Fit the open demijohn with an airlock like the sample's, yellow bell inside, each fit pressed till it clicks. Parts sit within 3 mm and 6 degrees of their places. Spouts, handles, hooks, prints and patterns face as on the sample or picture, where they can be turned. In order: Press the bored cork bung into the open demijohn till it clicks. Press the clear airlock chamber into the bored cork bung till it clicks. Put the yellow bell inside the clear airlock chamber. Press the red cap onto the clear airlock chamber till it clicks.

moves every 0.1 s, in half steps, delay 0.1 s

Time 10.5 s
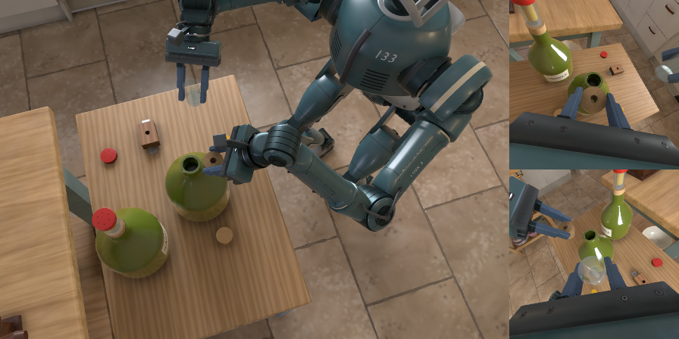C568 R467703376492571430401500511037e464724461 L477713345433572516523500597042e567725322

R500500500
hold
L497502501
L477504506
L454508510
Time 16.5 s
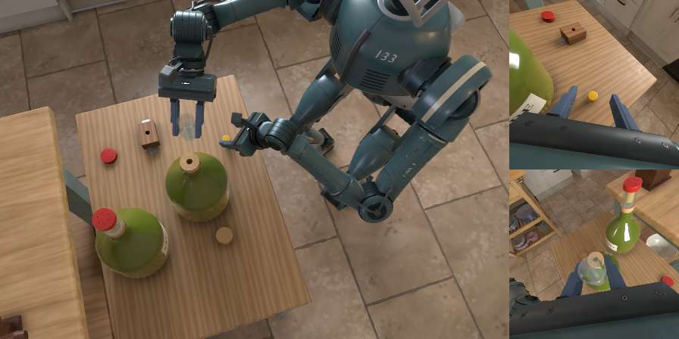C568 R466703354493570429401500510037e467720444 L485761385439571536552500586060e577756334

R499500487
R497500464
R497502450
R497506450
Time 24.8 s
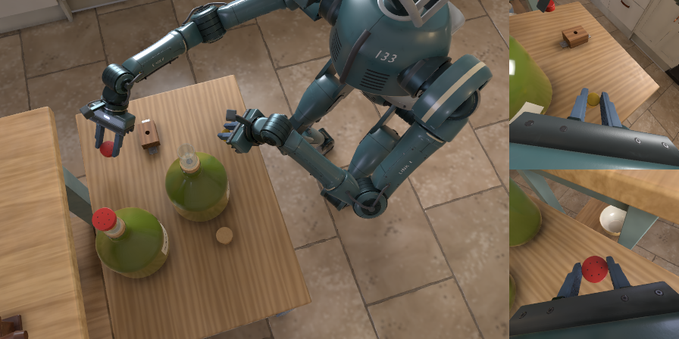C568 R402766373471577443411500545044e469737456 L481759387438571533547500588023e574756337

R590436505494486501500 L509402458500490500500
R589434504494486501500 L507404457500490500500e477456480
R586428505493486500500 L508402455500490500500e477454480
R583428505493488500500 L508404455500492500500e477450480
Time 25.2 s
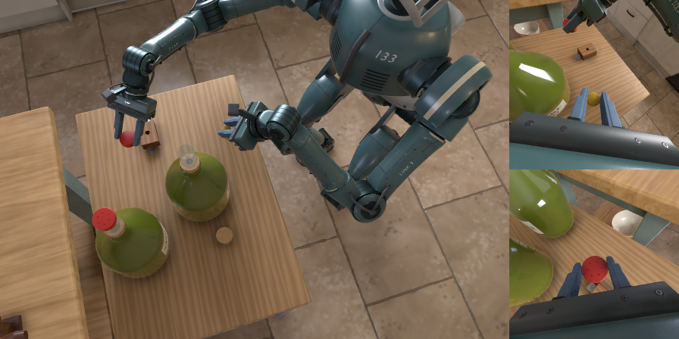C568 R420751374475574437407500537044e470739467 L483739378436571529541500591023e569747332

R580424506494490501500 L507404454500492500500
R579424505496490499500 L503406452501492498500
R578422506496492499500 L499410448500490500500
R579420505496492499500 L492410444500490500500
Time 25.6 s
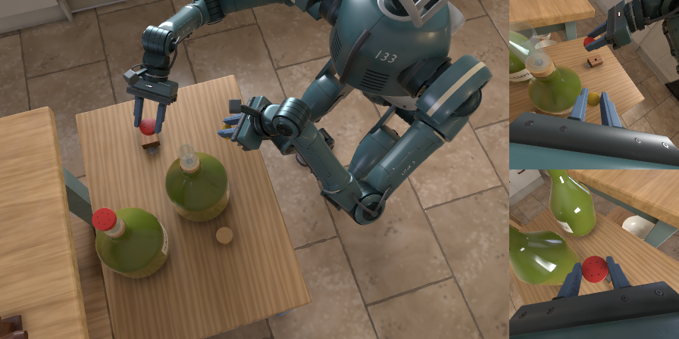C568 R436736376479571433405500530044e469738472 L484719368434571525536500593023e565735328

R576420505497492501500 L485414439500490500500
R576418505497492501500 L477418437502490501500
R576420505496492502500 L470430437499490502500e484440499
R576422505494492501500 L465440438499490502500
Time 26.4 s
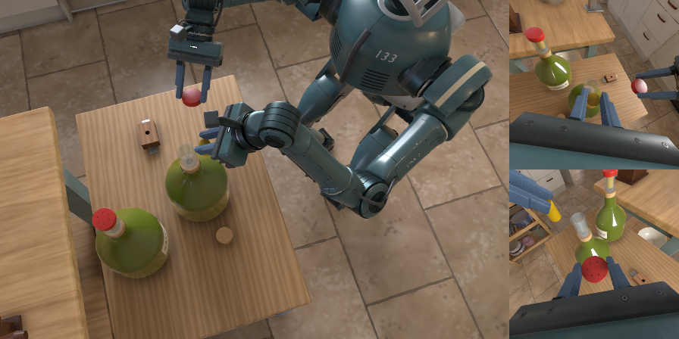C568 R467704378486566426402500519044e465726466 L474693345432571517524500597023e559711325

R521478502
hold
hold
hold
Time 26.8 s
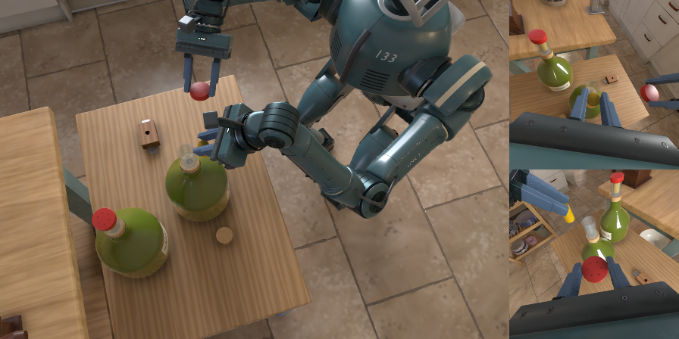C568 R471700378486566426402500518044e464722464 L474693345431571516523500597023e559711325

hold
hold
L479500505
L460500509
L453504512
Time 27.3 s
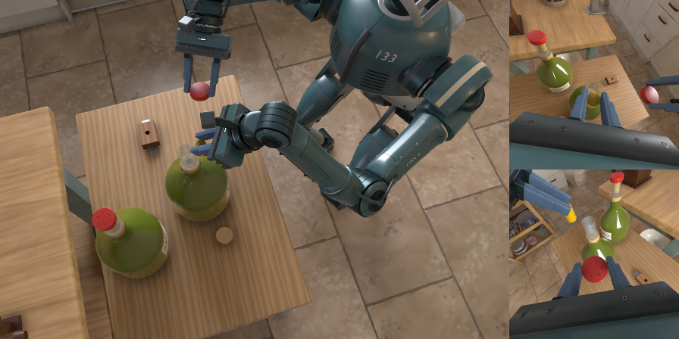C568 R471700378486566426402500518044e464722464 L471693346431571516523500597023e559710326

L460508509
L472510505
L483514503
L493522500
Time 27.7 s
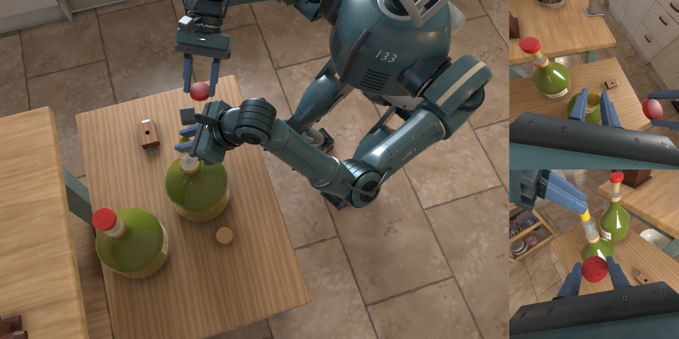C568 R471700378486566426402500518044e464722464 L464695347431571516523500597023e555707330

L498528499
L500530500
L500530500
L500526500
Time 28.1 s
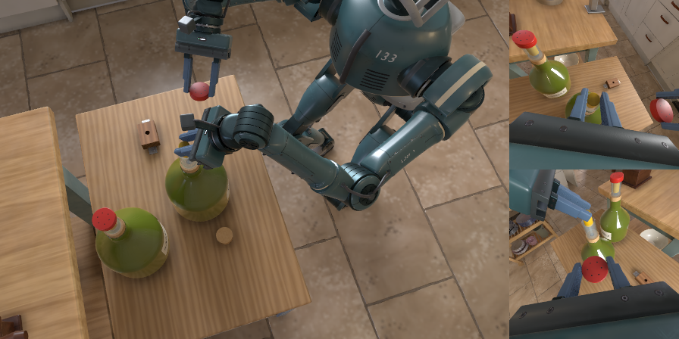C568 R471700378486566426402500518044e464722464 L463701347431571516523500597023e555711329

L501518498
L500508500
L500502500
hold
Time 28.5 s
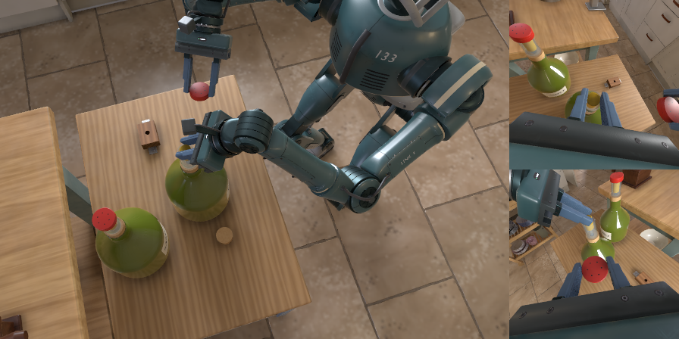C568 R471700378486566426402500518044e464722464 L463704347431571516523500597023e556714329

hold
L500500500500500500514
hold
hold
hold
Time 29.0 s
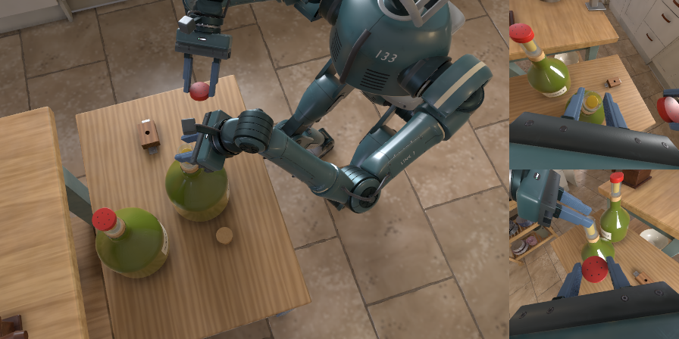C568 R471700378486566426402500518044e464722464 L463704347431571516523500597037e556714329

L508498498500500500520
L525494495e507510493
L548486489
R500500500 L569480484
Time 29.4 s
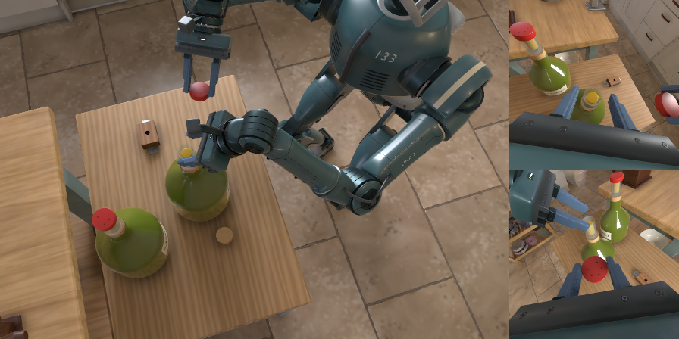C568 R471700378486566426402500518044e464723464 L467703347431571516523500597057e557715328

R498500489 L585476480
R495500468 L594476479
R491500441500498500500 L595480477e558502452
R485500418 L592480478e570488446
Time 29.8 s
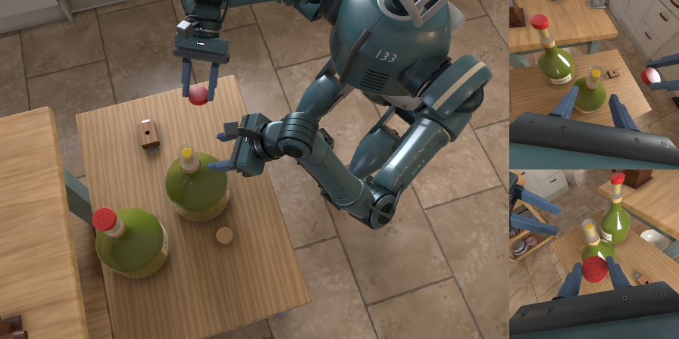C568 R470700374487566426402500518044e464722461 L484698343431570516523501597057e565718321

R485502415 L577484482e564484454
R488500432 L557488487e551484467
R493500457 L534494492e536488478
R496500481 L515498496
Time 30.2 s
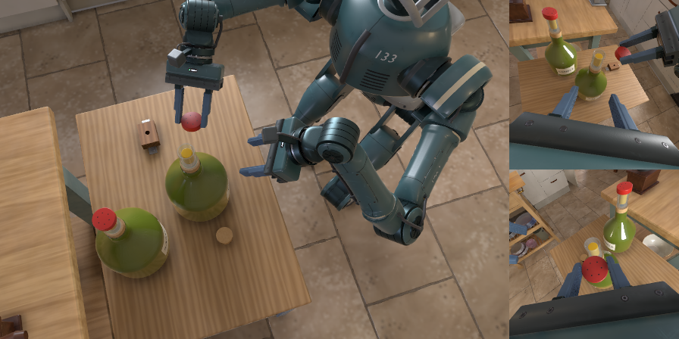C568 R467700359487566426401500517044e465720449 L499695339431571516523500597057e578715312

hold
L499500502
hold
R498502492
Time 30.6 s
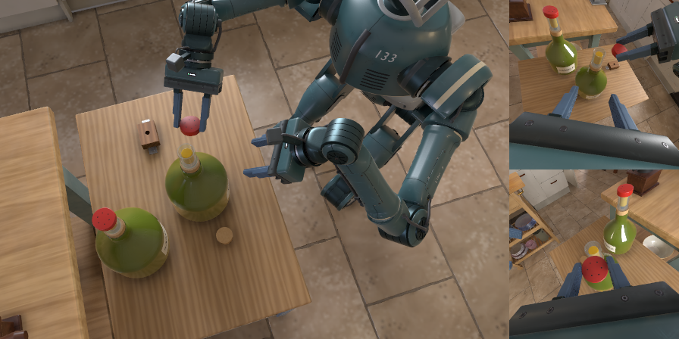C568 R467700357487566426401500517044e465720448 L500695339431571516523500597057e580715311

R495506475
R492508458499500502500
R493510449
R492508454
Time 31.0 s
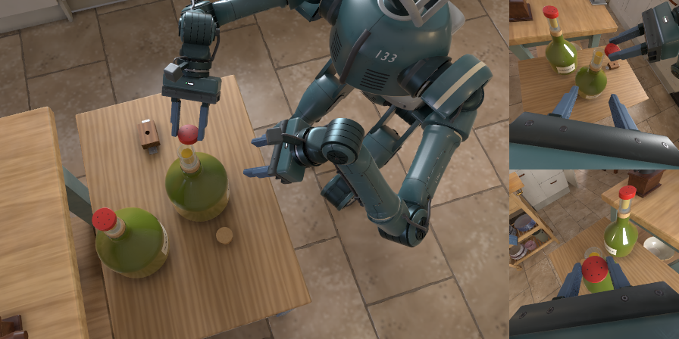C568 R466701351487566426401500517044e466719445 L500695339431571516523500597057e580715311

R493506467
R496502478
R497502486501500498500
R499504490508500498500
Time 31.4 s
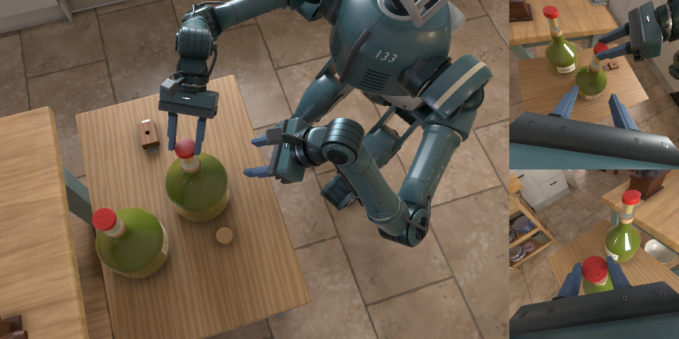C568 R465702345487566426401500517044e467719440 L500695339431571516523500597057e580715311

R499506494517500497500
R499506494521500497500
R498506496521500497500
R498510496516500498500
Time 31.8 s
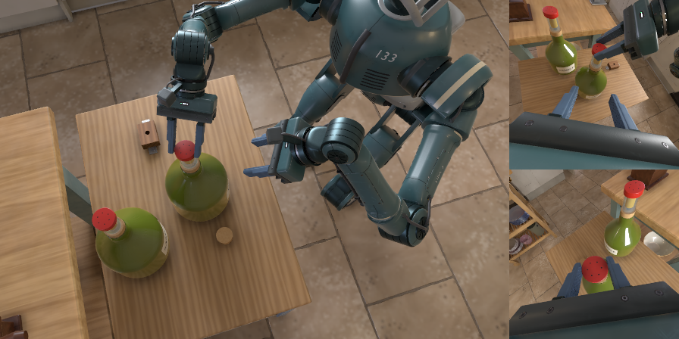C568 R465703344489574434401500517044e468714436 L500695339431571516523500597057e580715311

R498514496508500498500
R498520496
R496526495e503522499
R497538493
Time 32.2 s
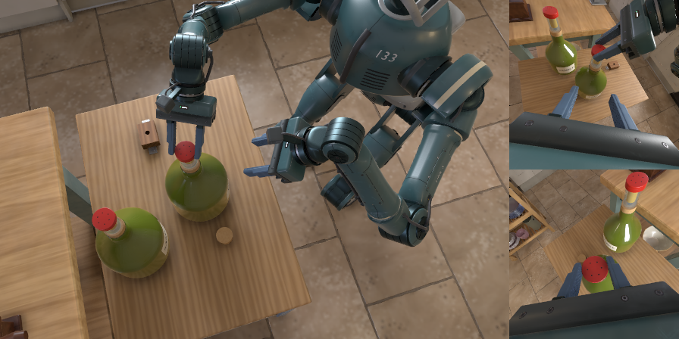C568 R465704344489578438401500517044e469712434 L500695339431571516523500597057e580715311

R497548491
R495552489
hold
hold
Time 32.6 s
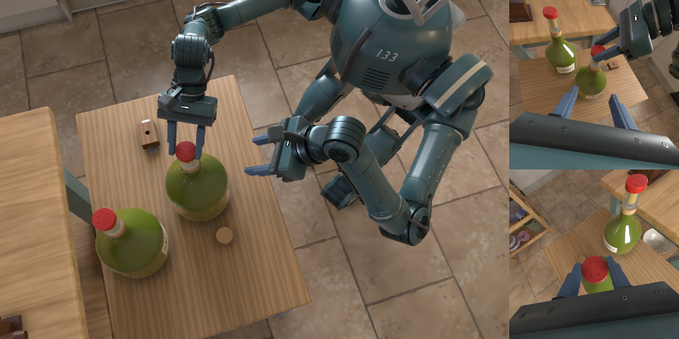C568 R465705344489576435401499516045e469714434 L500695339431571516523501597057e580715311

hold
R497530493
R499514497
R500504500508502498500
R500498500
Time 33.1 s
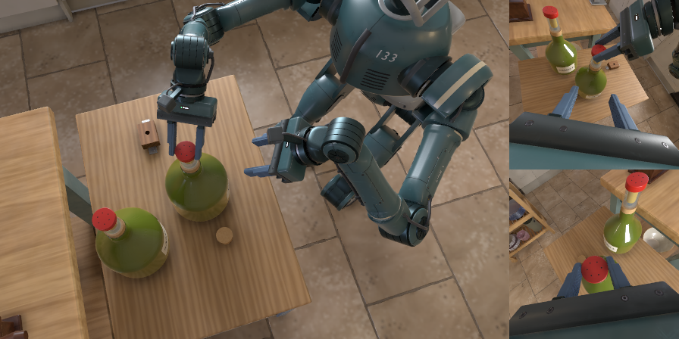C568 R465705344489577437401500517044e469714434 L500695339431571516523500597057e580715311

R500496500
hold
hold
R500496500500500500514
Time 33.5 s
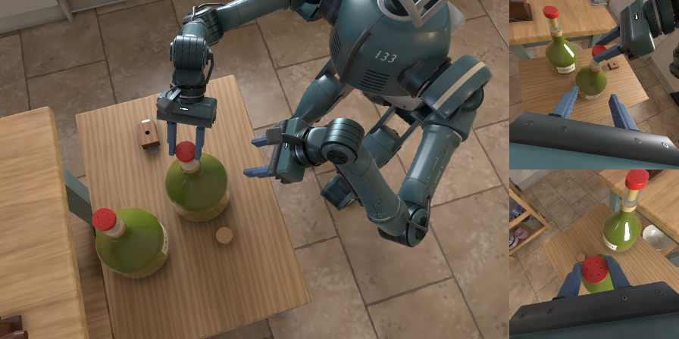C568 R465705344489578439401500517044e469713433 L500695339431571516523500597057e580715311

hold
hold
hold
R501498510500500500520
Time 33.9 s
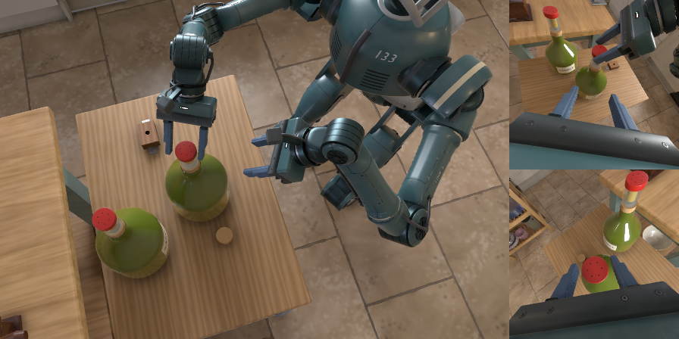C568 R465705344489578439401500517058e469712433 L500695339431571516523500597057e580715311

R504492527
R508486549
R513480571
R514476587e478490562
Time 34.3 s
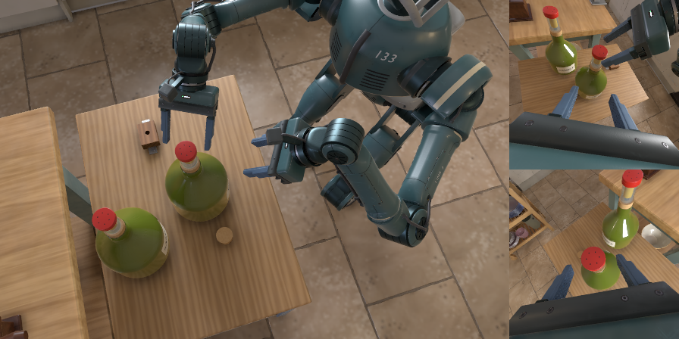C568 R466703351489578439401499517078e468713437 L500695339431571516523500597057e580715311

R516474595501500498500e475478580
R517474596e476468593
R516476590e482466594
R514480577e491472574
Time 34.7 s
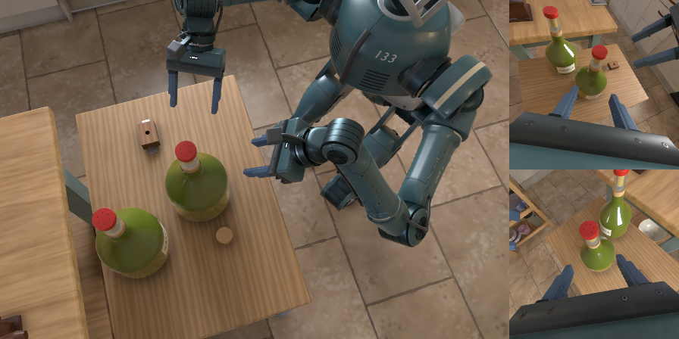C568 R470698370489578439402500517078e463709452 L500695339431571516523500597057e580715311

R510484557
R507492536
hold
L500500500
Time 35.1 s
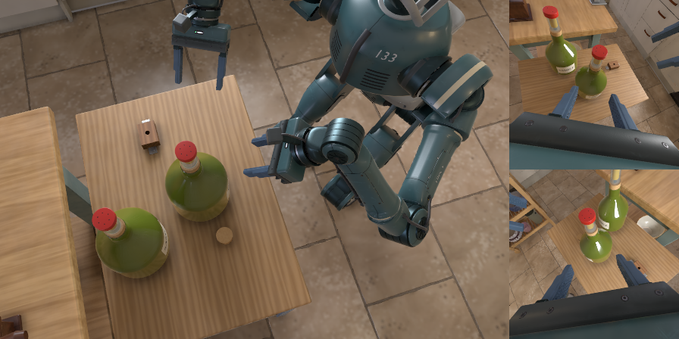C568 R471695381489578439401500517078e462706464 L500695339431571516523500597057e580715311

hold
R500500500
hold
hold
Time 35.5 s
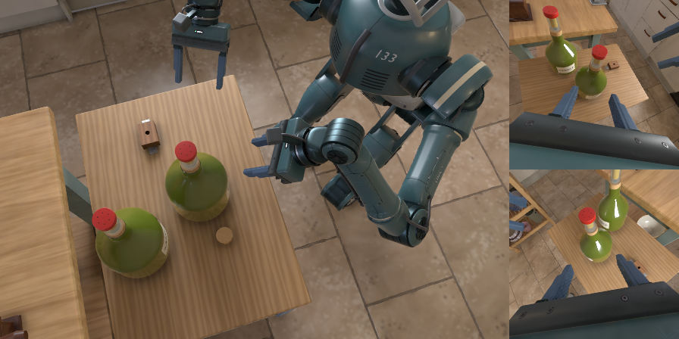C568 R471695381489578439401500517078e462706464 L500695339431571516523500597057e580715311

hold
hold
hold
hold
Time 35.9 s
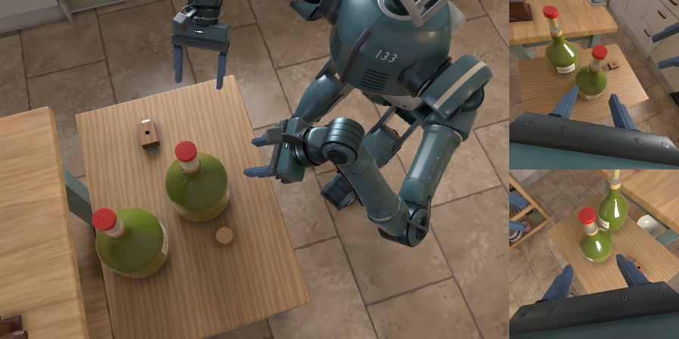C568 R471695381489578439401500517078e462706464 L500695339431571516523500597057e580714311

done
